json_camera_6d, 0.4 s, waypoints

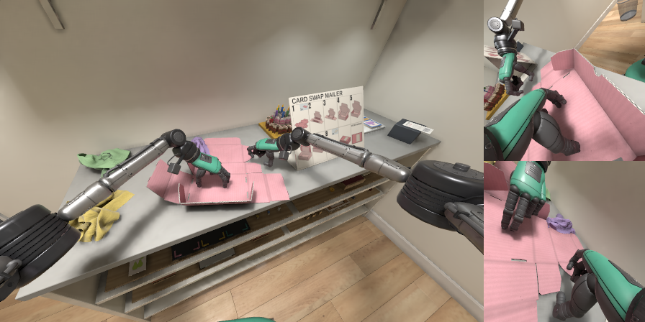R 71 2 701, -19 65 73, -83 -50 23, 30, tips 16 16 107, 16 78 108, 6 44 74, -10 40 66, -21 39 60. L -112 87 613, -6 74 67, -99 1 -11, 79, tips 15 0 125, 24 -94 125, 6 -93 125, -10 -41 66, -22 -39 60. Base. Head -6 33. Camera 489, 1 -75 -66
{"right": {"position": [0.071, 0.002, 0.701], "rotation": [-0.520, 0.566, -0.639, -0.832, -0.504, 0.231], "gripper": 0.030, "thumb": [0.016, 0.016, 0.107], "index": [0.016, 0.078, 0.108], "middle": [0.006, 0.044, 0.074], "ring": [-0.010, 0.040, 0.066], "little": [-0.021, 0.039, 0.060]}, "left": {"position": [-0.112, 0.087, 0.613], "rotation": [0.087, 0.671, -0.737, -0.994, 0.012, -0.106], "gripper": 0.079, "thumb": [0.015, 0.000, 0.125], "index": [0.024, -0.094, 0.125], "middle": [0.006, -0.093, 0.125], "ring": [-0.010, -0.041, 0.066], "little": [-0.022, -0.039, 0.060]}, "base": [0.000, 0.000, 0.000], "head": [-0.102, 0.579]}

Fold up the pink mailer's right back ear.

{"right": {"position": [0.069, 0.022, 0.721], "rotation": [-0.521, 0.564, -0.641, -0.832, -0.504, 0.233], "gripper": 0.030, "thumb": [0.016, 0.016, 0.107], "index": [0.016, 0.078, 0.108], "middle": [0.006, 0.044, 0.074], "ring": [-0.010, 0.040, 0.066], "little": [-0.021, 0.039, 0.059]}, "left": {"position": [-0.113, 0.099, 0.623], "rotation": [0.089, 0.662, -0.744, -0.991, -0.018, -0.134], "gripper": 0.087, "thumb": [0.015, 0.001, 0.124], "index": [0.024, -0.094, 0.126], "middle": [0.004, -0.111, 0.125], "ring": [-0.010, -0.039, 0.066], "little": [-0.021, -0.040, 0.060]}, "base": [0.000, 0.000, 0.000], "head": [-0.099, 0.579]}
